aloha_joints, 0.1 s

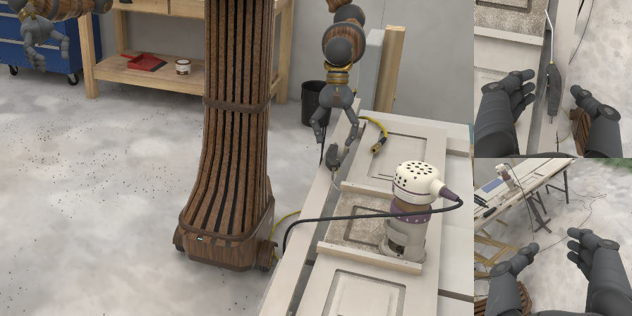R joints 26 25 78 75 -77 39, 681 -266 1119, 45 72 -52, 78 -61 -17, 46, tips 0 -32 145, 23 31 147, 0 31 147, -23 31 147. L joints 7 38 87 -148 76 -86, 546 512 957, 30 11 -95, 10 -99 -8, 58, tips 0 38 145, 23 -38 146, 0 -38 146, -23 -38 146. Torso joints 944. Camera 1917 706 1611, -84 -29 -47, -34 94 3
[0.116, 0.659, 1.514, -2.584, 1.333, -1.507, 0.46, 0.000, 0.038, 0.145, 0.023, -0.038, 0.146, 0.000, -0.038, 0.146, -0.023, -0.038, 0.146, 0.456, 0.443, 1.361, 1.308, -1.336, 0.679, 0.36, 0.000, -0.032, 0.145, 0.023, 0.031, 0.147, 0.000, 0.031, 0.147, -0.023, 0.031, 0.147, 0.944]

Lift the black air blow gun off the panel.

[0.129, 0.630, 1.455, -2.603, 1.293, -1.547, 0.41, 0.000, 0.032, 0.145, 0.023, -0.034, 0.146, 0.000, -0.034, 0.146, -0.023, -0.034, 0.146, 0.456, 0.443, 1.361, 1.308, -1.336, 0.679, 0.37, 0.000, -0.032, 0.145, 0.023, 0.031, 0.146, 0.000, 0.031, 0.146, -0.023, 0.031, 0.146, 0.944]
